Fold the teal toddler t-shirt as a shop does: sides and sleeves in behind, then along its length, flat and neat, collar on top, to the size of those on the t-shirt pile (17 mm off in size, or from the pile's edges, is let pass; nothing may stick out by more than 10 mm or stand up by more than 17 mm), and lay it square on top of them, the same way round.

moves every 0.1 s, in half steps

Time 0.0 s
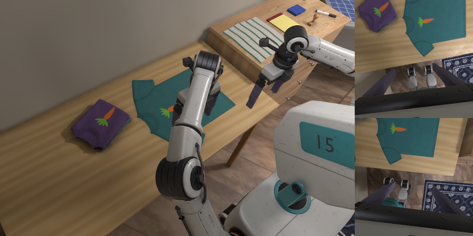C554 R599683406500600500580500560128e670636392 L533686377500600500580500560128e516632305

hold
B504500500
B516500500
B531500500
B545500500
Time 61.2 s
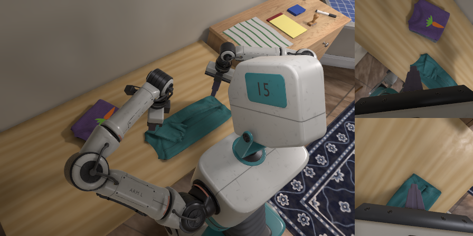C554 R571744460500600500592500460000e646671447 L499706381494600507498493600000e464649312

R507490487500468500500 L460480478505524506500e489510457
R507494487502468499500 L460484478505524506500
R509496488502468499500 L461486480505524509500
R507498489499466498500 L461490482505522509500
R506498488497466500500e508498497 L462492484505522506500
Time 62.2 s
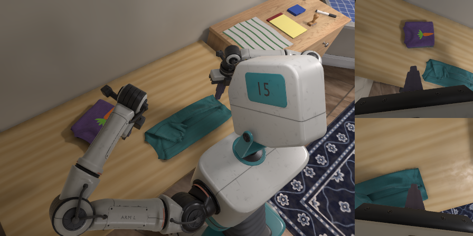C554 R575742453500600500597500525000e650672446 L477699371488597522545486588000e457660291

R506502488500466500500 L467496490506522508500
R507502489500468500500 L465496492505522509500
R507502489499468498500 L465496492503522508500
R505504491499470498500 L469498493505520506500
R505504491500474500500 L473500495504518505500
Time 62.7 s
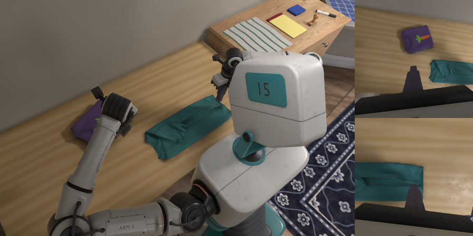C554 R577743450500600500585500553000e652674446 L468698368487595529563485576000e457667284

R504502492500480500500 L479498496504514505500
R502502496500486500500 L486498498502510503500
R500502497500492500500
hold
L500500500
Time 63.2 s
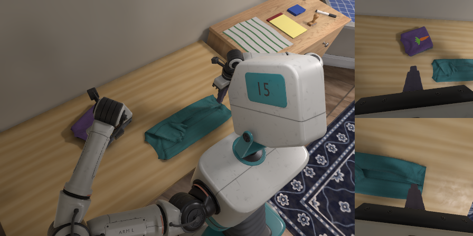C554 R577743449500600500578500563000e652675446 L465698368487594532569485571000e456669282

hold
hold
R503500500 B499500501
R506500501 L500500497 B499500504
R506500501500502500500 L499500493 B500500506
R506500501 L495500491500498500500 B500500509
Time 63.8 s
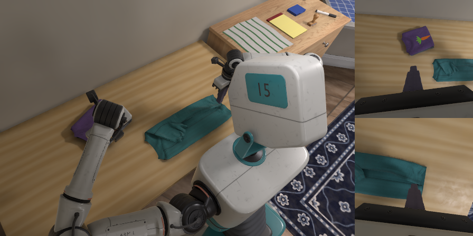C554 R577743449500600500578500563000e652675446 L464698365487594532568486572000e457670280

R510500500500502500500e511496494 L497500492 B500500511
R514498499500504500500 L498500491500498500500 B500500514
R517498502500504500500 L498500491500498500500 B500500515
R521500501500506500500 L495500491500498500500 B500500517
R524500501500506500500 L498500491500498500500 B500500519
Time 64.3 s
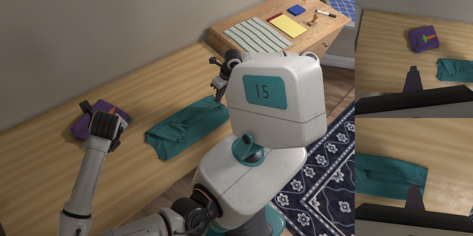C554 R575743449500600500576500564000e650675448 L462698356484594531562485577000e460671271

R527500502500506500500 L499500493500498500500 B500500521
R530500502500508500500 L499500493500498500500 B500500522
R534500501500508500500 B500500522
R536500500500508500500 L500500497 B500500523
R535500503500508500500 L499500498 B500500523
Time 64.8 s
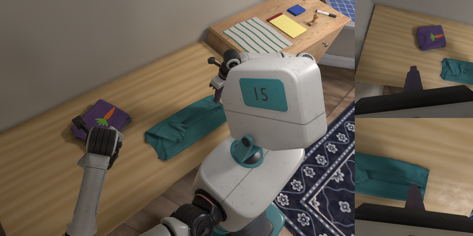C554 R573743449499600500576500566000e649679451 L460698344481594529555485582000e466672260

R535500503500508497500 L499500498 B500500523
R538500503500510497500 B500500523
R537500502500510500500 B500500522
R537500502500508500500 L501500502 B500500521
R537500502500508500500 B500500520
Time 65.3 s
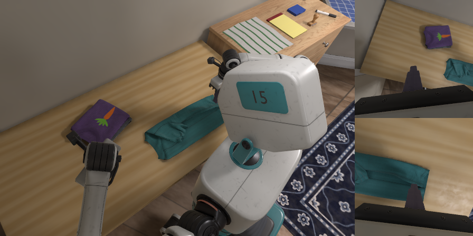C554 R574743449500600501575500566000e648684452 L459698333479594527548485587000e472672250

R534500501500508500500 L501500504 B500500519
R532500502500508500500 L499500506 B500500517
R530500502499508498500 L499500506500502500500e503492500 B500500515
R527500502500506500500 L501500507 B500500513
R527500502500506500500 L501500507 B500500510
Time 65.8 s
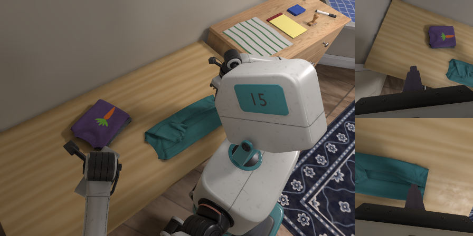C554 R575743449500600500576500565000e649689452 L459698328478594526543485589000e478670244

R522502503500506500500 L500500510500502500500 B500500508
R517502502 L500500510 B500500506
R513500500500502497500 L499500508500502500500
R510498500500502500500 L499500508500502500500
R508500501500502500500 L499500508500502500500
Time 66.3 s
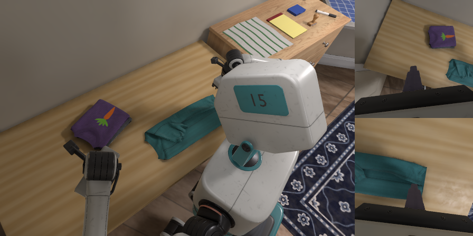C554 R577743449500600500577500563000e650692451 L459698328478594526544485589000e478669244

R507500499500502500500 L501500507
hold
hold
hold
R500514500500500500540 L500500500
R499528498500500500540
